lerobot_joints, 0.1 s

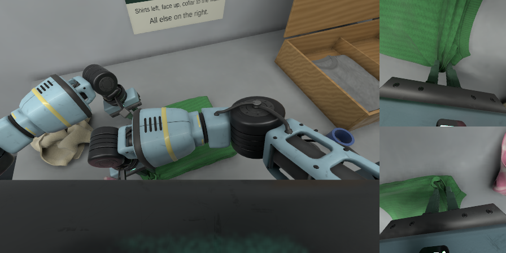R joints 85 -17 -100 79 66 -96 80, 319 132 40, 8 -21 -97, -33 92 -23, 17. L joints 69 38 -62 87 68 -78 60, 529 202 38, 8 -23 -97, -32 92 -25, 18. Torso joints 475. Base. Head 0 57. Camera 136 0 581, 54 0 -84, 0 -100 0
{"right_j1.pos": 84.8, "right_j2.pos": -16.6, "right_j3.pos": -100.2, "right_j4.pos": 79.5, "right_j5.pos": 66.5, "right_j6.pos": -95.7, "right_j7.pos": 79.6, "right_grip.pos": 16, "left_j1.pos": 69.0, "left_j2.pos": 37.8, "left_j3.pos": -62.2, "left_j4.pos": 86.7, "left_j5.pos": 67.9, "left_j6.pos": -77.8, "left_j7.pos": 59.9, "left_grip.pos": 16, "t1.pos": 474.7, "forward.pos": 0.0, "left.pos": 0.0, "turn_left.pos": 0.0, "pan.pos": 0.0, "tilt.pos": 57.2}

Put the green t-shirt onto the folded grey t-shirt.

{"right_j1.pos": 83.7, "right_j2.pos": -16.0, "right_j3.pos": -98.8, "right_j4.pos": 80.1, "right_j5.pos": 65.9, "right_j6.pos": -92.9, "right_j7.pos": 79.2, "right_grip.pos": 16, "left_j1.pos": 69.4, "left_j2.pos": 38.6, "left_j3.pos": -62.8, "left_j4.pos": 87.2, "left_j5.pos": 67.4, "left_j6.pos": -79.8, "left_j7.pos": 60.2, "left_grip.pos": 16, "t1.pos": 474.7, "forward.pos": -0.1, "left.pos": -0.2, "turn_left.pos": 0.0, "pan.pos": 0.0, "tilt.pos": 57.2}
